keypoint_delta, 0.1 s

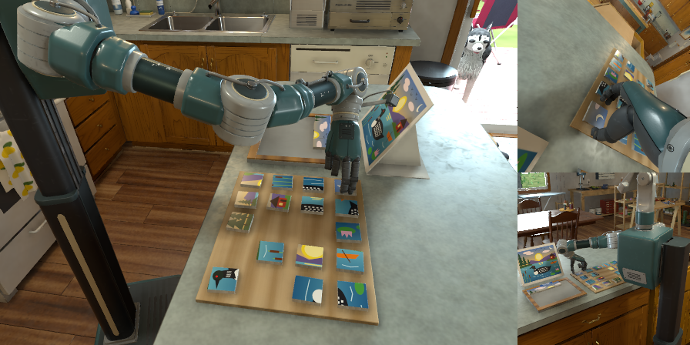R 196 504 668, -1 100 -2, -14 -2 -99, 57, tips 15 11 124, 24 83 126, 7 83 126, -10 40 66, -21 39 60. Base. Camera 1472, -1 58 81, 100 2 0

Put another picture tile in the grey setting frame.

R499512500500501495501501504t500500500i500499500m500500500l501500500 B500500500
